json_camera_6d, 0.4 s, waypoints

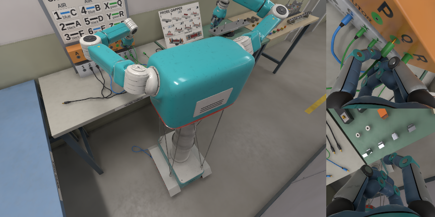R 341 -558 1065, -16 50 85, 71 66 -25, 0, tips 0 18 96, 15 0 123, 0 -16 67, -15 0 123. L -264 -442 1109, -34 16 93, -48 -87 -3, 0, tips 0 -18 96, 8 0 121, 0 16 68, -8 0 121. Base. Camera 1597, 1 -62 -78
{"right": {"position": [0.341, -0.558, 1.065], "rotation": [0.687, -0.562, 0.461, 0.709, 0.658, -0.254], "gripper": 0.000, "thumb": [0.000, 0.018, 0.096], "index": [0.015, 0.000, 0.123], "middle": [0.000, -0.016, 0.067], "ring": [-0.015, 0.000, 0.123]}, "left": {"position": [-0.264, -0.442, 1.109], "rotation": [-0.805, 0.459, -0.376, -0.484, -0.874, -0.030], "gripper": 0.000, "thumb": [0.000, -0.018, 0.096], "index": [0.008, 0.000, 0.121], "middle": [0.000, 0.016, 0.068], "ring": [-0.008, 0.000, 0.121]}, "base": [0.000, 0.000, 0.000]}

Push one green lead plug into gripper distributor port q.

{"right": {"position": [0.341, -0.559, 1.065], "rotation": [0.687, -0.561, 0.462, 0.709, 0.658, -0.255], "gripper": 0.000, "thumb": [0.000, 0.023, 0.084], "index": [0.015, 0.000, 0.123], "middle": [0.000, -0.016, 0.075], "ring": [-0.015, 0.000, 0.123]}, "left": {"position": [-0.264, -0.442, 1.109], "rotation": [-0.804, 0.460, -0.376, -0.483, -0.875, -0.035], "gripper": 0.000, "thumb": [0.000, -0.024, 0.085], "index": [-0.005, 0.000, 0.113], "middle": [0.000, 0.017, 0.076], "ring": [0.004, 0.000, 0.114]}, "base": [0.000, 0.000, 0.000]}
